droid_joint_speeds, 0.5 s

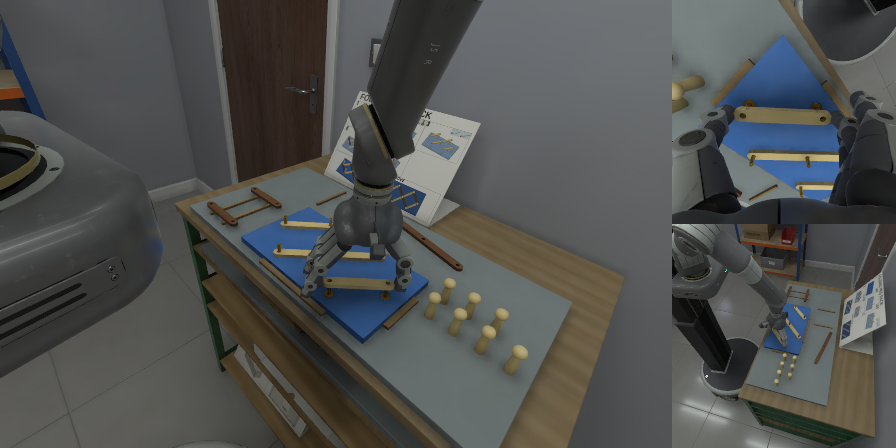R joints 48 55 37 123 -84 35 -88, 462 -101 76, -1 0 -100, -59 80 1, 130, tips 0 -79 176, 30 95 177, 0 75 179, -30 95 177. Torso joints 925. Base. Camera 67 -306 493, 69 46 -56, 59 -80 6

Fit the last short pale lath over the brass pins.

[-0.05, 0.06, -0.06, -0.03, -0.07, -0.04, 0.08, 0.24, 0.000, -0.021, -0.002, 0.000, 0.000, 0.000, 0.000, 0.029, -0.003, 0.000, 0.000, 0.000, 0.000, 0.000, 0.000, 0.000]
